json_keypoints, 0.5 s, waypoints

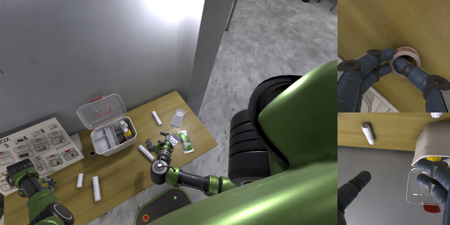R 417 -149 172, 82 -3 -58, -7 99 -14, 63, tips 0 -41 146, 12 40 147, -12 40 147. L 521 456 30, 10 -10 -99, -68 72 -14, 0, tips 0 7 145, 12 -8 147, -12 -8 146. Base. Camera 93 -35 946, 47 -28 -84, -51 -86 0
{"right": {"points": [319.4, -146.0, 241.4, 420.2, -190.4, 178.2, 414.5, -108.2, 166.2], "thumb": [0.0, -40.7, 145.7], "index": [11.5, 39.8, 146.7], "middle": [-11.5, 39.6, 146.7]}, "left": {"points": [509.1, 468.0, 148.4, 513.9, 463.2, 28.2, 527.5, 448.7, 31.0], "thumb": [0.0, 6.9, 144.8], "index": [11.5, -7.5, 146.7], "middle": [-11.5, -8.3, 146.3]}, "base": [0.0, 0.0, 0.000]}

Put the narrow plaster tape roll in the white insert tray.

{"right": {"points": [319.1, -146.3, 241.5, 420.0, -190.8, 178.3, 414.3, -108.1, 166.4], "thumb": [0.0, -40.3, 145.8], "index": [11.5, 40.3, 146.7], "middle": [-11.5, 39.9, 146.7]}, "left": {"points": [543.8, 403.4, 220.5, 541.5, 400.8, 100.1, 552.1, 384.0, 101.9], "thumb": [0.0, -2.1, 140.4], "index": [11.5, 0.3, 143.4], "middle": [-11.5, -2.1, 143.4]}, "base": [-0.1, -0.1, 0.000]}
